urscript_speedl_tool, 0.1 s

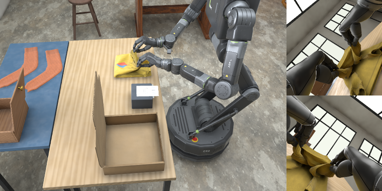R -48 1010 1334, -81 54 -21, -53 -84 -13, 0, tips 16 40 124, 21 52 126, 2 48 125, -12 47 121, -28 49 109. L -22 1007 1201, -82 58 3, 50 73 -46, 0, tips 16 -37 123, 21 -49 125, 3 -45 124, -13 -47 121, -27 -49 109. Base. Camera 1088, 0 73 69, 100 0 0

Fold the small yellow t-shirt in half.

speedl(in_tool([0.006, -0.050, -0.017, -0.11, -0.03, -0.04]), a=5) # right
rq_move(255) # right
set_thumb([0.000, 0.000, 0.000]) # right
set_index([0.000, 0.000, 0.000]) # right
set_middle([0.000, 0.000, 0.000]) # right
set_ring([0.000, 0.000, 0.000]) # right
set_little([0.000, 0.000, 0.000]) # right
speedl(in_tool([0.032, 0.048, -0.022, 0.09, -0.03, -0.03]), a=5) # left
rq_move(255) # left
set_thumb([0.000, 0.000, 0.000]) # left
set_index([0.000, 0.000, 0.000]) # left
set_middle([0.000, 0.000, 0.000]) # left
set_ring([0.000, 0.000, 0.000]) # left
set_little([0.000, 0.000, 0.000]) # left
set_base([0.000, 0.000, 0.00])
